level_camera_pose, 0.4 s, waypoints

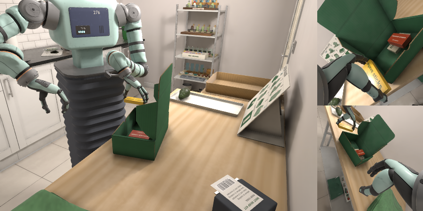R -335 323 667, 6 100 0, 100 -6 5, 40, tips 13 13 104, 18 65 105, 4 66 105. L -101 399 948, 0 100 0, -93 0 36, 81, tips 12 14 101, 18 -93 102, 4 -93 104. Base. Camera 528, 1 41 91, 100 -2 0
R416581417506600500600494505040t500500500i500500500m500500500 L475600487500600500407500536081t500500500i500500500m500500500 B500500500

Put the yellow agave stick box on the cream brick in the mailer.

Ri500499500 L478601463500600500406500533080t500492502i499509503m500506501
